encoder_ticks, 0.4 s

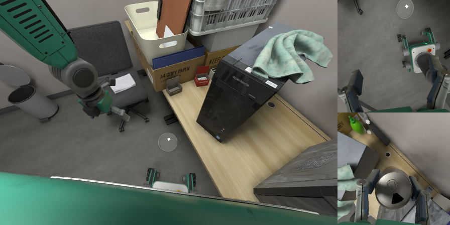R joints 166 3 -29 96 5 -50 -3, 490 -524 1245, 30 -16 -94, -46 -89 0, 57. L joints 144 -2 6 139 -22 -6 27, 322 255 922, 0 0 -100, 0 -100 0, 116. Torso joints 342. Base. Head 7 57. Camera 114 5 1332, 53 6 -84, 11 -99 0
3936,2085,1719,3144,2110,1484,2009,57,3691,2028,2115,3630,1801,1984,2359,116,342,0,0,2048,2123,2699

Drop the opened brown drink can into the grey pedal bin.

3942,2071,1723,3151,2112,1481,2015,52,3688,2040,2102,3634,1793,1991,2350,116,342,-52,48,2048,2123,2700
